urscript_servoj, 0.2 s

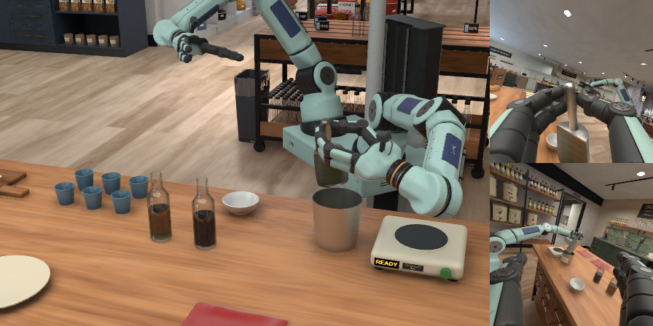R joints -10 24 -14 96 33 110 -76, 541 -24 350, -14 99 -7, 97 16 20, 152, tips 0 -92 177, 15 90 178, -15 90 178. L joints 70 53 39 40 -11 158 -53, 523 605 305, 33 -91 26, -91 -24 33, 15, tips 0 18 176, 15 -20 178, -15 -18 178. Torso joints 460. Camera 1265 1777 804, -38 -84 -38, -91 42 -2
servoj([-0.1782, 0.4124, -0.2377, 1.6761, 0.5778, 1.9167, -1.3296]) # right
rq_move(0) # right
set_thumb([0.000, -0.092, 0.177]) # right
set_index([0.015, 0.090, 0.178]) # right
set_middle([-0.015, 0.090, 0.178]) # right
servoj([1.2157, 0.9174, 0.6861, 0.6983, -0.1981, 2.7585, -0.9218]) # left
rq_move(230) # left
set_thumb([0.000, 0.018, 0.176]) # left
set_index([0.015, -0.020, 0.178]) # left
set_middle([-0.015, -0.018, 0.178]) # left
set_torso([0.460])

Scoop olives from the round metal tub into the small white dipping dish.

servoj([1.2186, 0.9302, 0.6575, 0.7075, -0.1701, 2.7468, -0.9036]) # left
rq_move(254) # left
set_thumb([0.000, -0.002, 0.167]) # left
set_index([0.015, -0.003, 0.172]) # left
set_middle([-0.015, -0.002, 0.172]) # left
